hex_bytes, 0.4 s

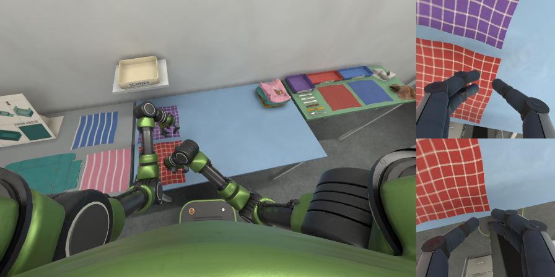R -145 736 216, 2 100 0, 100 -2 6, 18, tips 0 -18 145, 12 17 147, -12 17 147. L -215 736 436, -1 100 -1, 94 2 33, 18, tips 0 18 145, 12 -17 147, -12 -17 147. Base. Camera 1634, 0 88 48, 100 0 0

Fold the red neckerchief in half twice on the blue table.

800800800800800800DB28008008008008008008008008008027FC801800800800DD5800800800800800800800800800776D137B5
